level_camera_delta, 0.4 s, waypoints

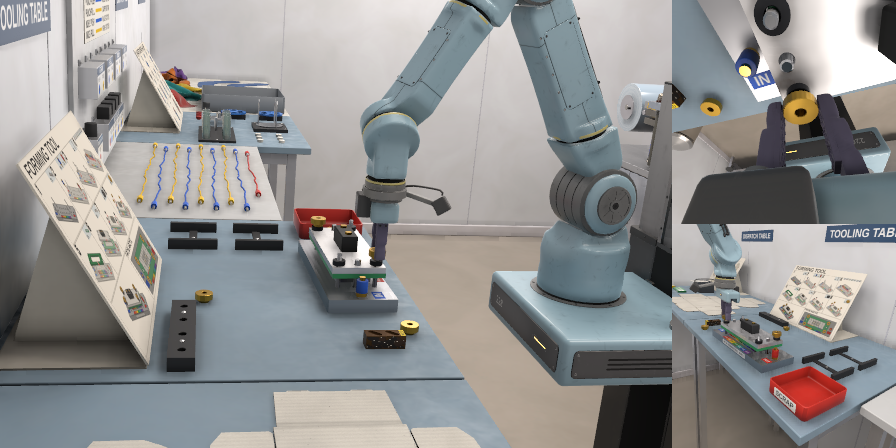R 96 390 1223, 0 100 0, -9 0 100, 26. Base. Camera 480, 2 27 96, 100 -7 0

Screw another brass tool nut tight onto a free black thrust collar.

R488501503500605500474 B500499500
